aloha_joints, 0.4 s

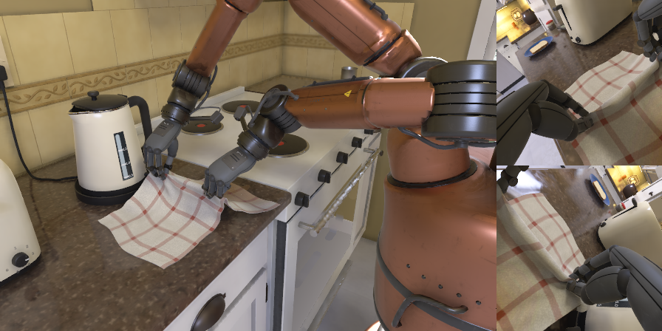R joints 57 27 -26 100 70 47 -132, 231 -621 987, 1 -6 -100, 100 -4 1, 0, tips 13 37 103, 16 47 106, 3 44 104, -11 40 102. L joints -48 97 55 65 -118 66 121, 244 -476 987, -8 -38 -92, -98 20 0, 0, tips 13 -34 103, 14 -47 104, 6 -38 53, -8 -37 46. Torso joints 204. Camera 740 -80 1353, -76 -48 -43, -53 85 0
[-0.840, 1.688, 0.964, 1.140, -2.053, 1.144, 2.119, 0.00, 0.013, -0.034, 0.103, 0.014, -0.047, 0.104, 0.006, -0.038, 0.053, -0.008, -0.037, 0.046, 1.003, 0.474, -0.462, 1.742, 1.227, 0.818, -2.305, 0.00, 0.013, 0.037, 0.103, 0.016, 0.047, 0.106, 0.003, 0.044, 0.104, -0.011, 0.040, 0.102, 0.204]

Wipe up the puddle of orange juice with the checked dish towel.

[-0.842, 1.616, 1.000, 1.162, -1.977, 1.176, 2.067, 0.00, 0.014, -0.042, 0.100, 0.015, -0.039, 0.101, 0.006, -0.038, 0.053, -0.008, -0.037, 0.046, 0.966, 0.377, -0.497, 1.752, 1.126, 0.845, -2.199, 0.00, 0.015, 0.057, 0.093, 0.017, 0.033, 0.099, 0.004, 0.039, 0.101, -0.011, 0.040, 0.102, 0.204]
